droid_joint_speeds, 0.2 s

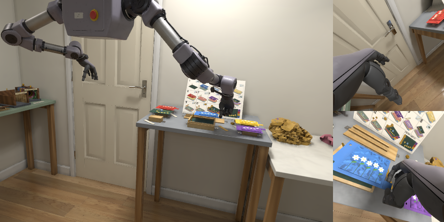R joints -7 46 84 53 -56 -6, 389 -550 72, -23 6 -97, 97 1 -23, 7, tips 15 29 109, 22 59 109, 5 43 68, -12 41 60, -27 39 54. L joints -49 55 142 4 -55 53, 291 343 216, 0 0 -100, -100 0 0, 96, tips 15 12 123, 26 -105 124, 5 -106 125, -16 -106 122, -40 -102 103. Torso joints 757. Base. Camera -858 -763 400, 89 40 -24, 42 -90 7

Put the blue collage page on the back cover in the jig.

[-0.10, -0.07, 0.20, -0.16, -0.06, 0.14, 1.00, 0.000, 0.000, 0.000, 0.000, 0.000, 0.000, 0.000, 0.000, 0.000, 0.000, 0.000, 0.000, 0.000, 0.000, 0.000, -0.01, 0.01, 0.00, -0.01, 0.01, 0.01, 0.00, 0.000, 0.000, 0.000, 0.000, 0.000, 0.000, 0.000, 0.000, 0.000, 0.000, 0.000, 0.000, 0.000, 0.000, 0.000, 0.000, 0.000, 0.000, 0.00]
